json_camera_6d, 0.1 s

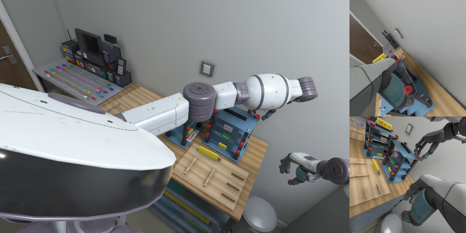R 486 252 791, -5 73 68, -3 -68 73, 31, tips 22 32 153, 33 84 154, 9 83 154. L 438 -10 964, -5 74 68, 74 48 -47, 35, tips 22 -30 153, 33 -86 155, 9 -85 154. Base. Camera 890, 5 -74 -67
{"right": {"position": [0.486, 0.252, 0.791], "rotation": [-0.998, -0.017, -0.054, -0.028, -0.680, 0.733], "gripper": 0.031, "thumb": [0.022, 0.032, 0.153], "index": [0.033, 0.084, 0.154], "middle": [0.009, 0.083, 0.154]}, "left": {"position": [0.438, -0.010, 0.964], "rotation": [0.671, -0.477, 0.568, 0.740, 0.481, -0.470], "gripper": 0.035, "thumb": [0.022, -0.030, 0.153], "index": [0.033, -0.086, 0.155], "middle": [0.009, -0.085, 0.154]}, "base": [0.000, 0.000, 0.000]}

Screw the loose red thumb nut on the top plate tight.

{"right": {"position": [0.486, 0.252, 0.791], "rotation": [-0.998, -0.017, -0.054, -0.028, -0.680, 0.733], "gripper": 0.031, "thumb": [0.022, 0.032, 0.153], "index": [0.033, 0.083, 0.154], "middle": [0.009, 0.083, 0.154]}, "left": {"position": [0.438, -0.009, 0.964], "rotation": [0.671, -0.476, 0.568, 0.740, 0.481, -0.470], "gripper": 0.030, "thumb": [0.022, -0.033, 0.153], "index": [0.033, -0.080, 0.154], "middle": [0.009, -0.081, 0.154]}, "base": [0.000, 0.000, 0.000]}
